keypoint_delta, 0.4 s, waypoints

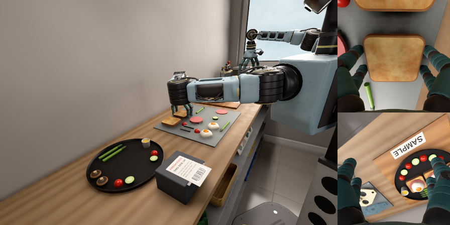R 534 199 1096, 0 100 0, -94 0 -35, 112, tips 19 -66 131, 19 66 131, -19 66 131, -19 -66 131. L 50 389 883, 0 100 1, -79 0 61, 89, tips 19 52 131, 19 -54 131, -19 -53 131, -19 53 131. Base. Camera 418, -3 39 92, 100 8 0

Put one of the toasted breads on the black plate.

R500500500 L500497500517500486482500513t500492501i500509501m500509501r500491501 B500500500
